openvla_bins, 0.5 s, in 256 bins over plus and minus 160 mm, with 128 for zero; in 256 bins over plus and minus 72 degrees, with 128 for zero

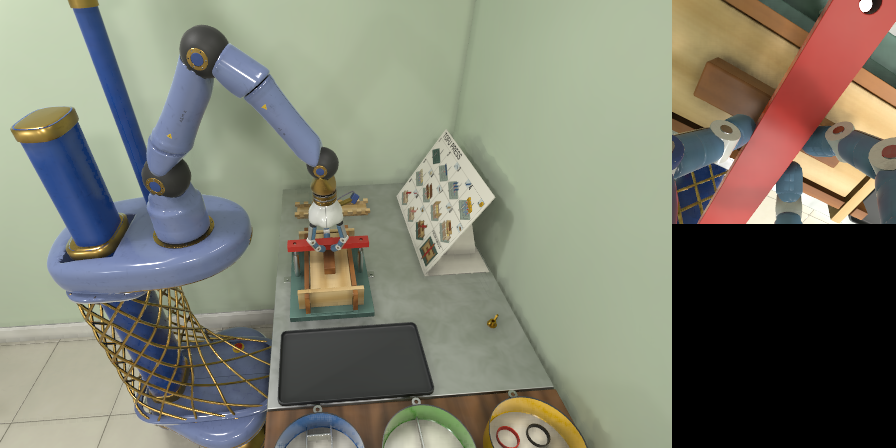R -23 54 1061, 3 77 64, 7 64 -77, 28, tips 0 -29 147, 15 12 144, -13 12 144. Base. Camera 817, -2 -80 -60

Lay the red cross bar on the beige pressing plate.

128 135 134 128 128 128 25 128 128 128 128 128 128 128 128 128 128 128 128
